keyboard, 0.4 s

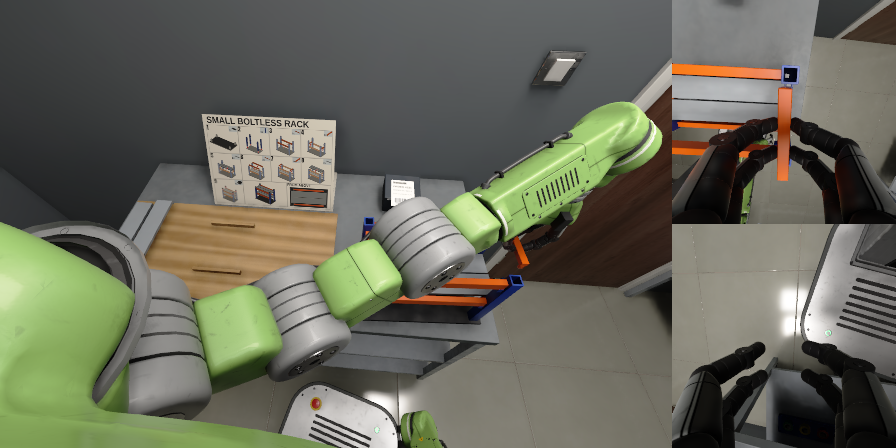R 247 1109 -30, 19 98 -8, -98 19 2, 40, tips 18 -28 147, 18 28 147, -18 28 147, -18 -28 147. L 370 507 317, -1 100 0, 100 1 -1, 8, tips 19 12 146, 18 -13 146, -18 -13 146, -18 12 146. Base. Head 20 55. Camera 1625, 0 82 57, 100 0 0

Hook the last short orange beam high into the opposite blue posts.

L> d4 f14 w1 e1 x8
